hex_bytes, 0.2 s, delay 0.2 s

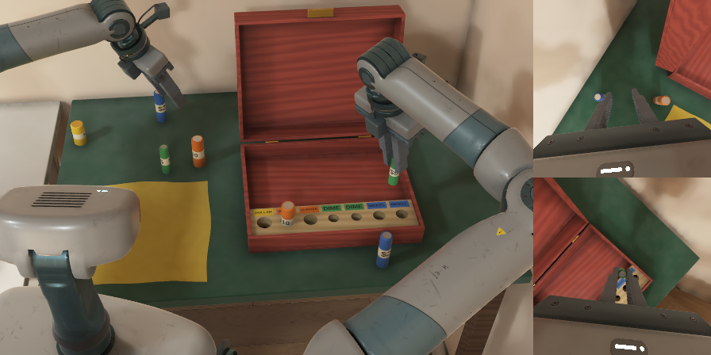R 240 919 993, 21 96 17, 62 0 -78, 17. L -203 932 1215, 31 91 29, 68 0 -73, 46. Base. Camera 1044, 0 70 72, 100 0 0

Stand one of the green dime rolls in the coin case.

6A580A8367F37F9829FFF80E76B8007F48197FFA40800800800
